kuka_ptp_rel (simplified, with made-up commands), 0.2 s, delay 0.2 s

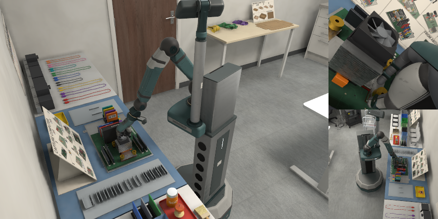R joints -67 27 129 -13 0, 234 448 53, 0 0 -100, 39 92 0, 14, tips 12 24 126, 15 62 125, 6 44 74. Torso joints 602. Base. Camera -746 1118 1064, 58 -59 -57, -72 -70 -1

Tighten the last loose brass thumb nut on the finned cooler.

PTP_REL {A1 1.98, A2 -0.39, A3 0.74, A4 -0.34, A5 -0.37}
GRIP(5.2)
SET_thumb({thumb_x -2.4, thumb_y -2.8, thumb_z 0.9})
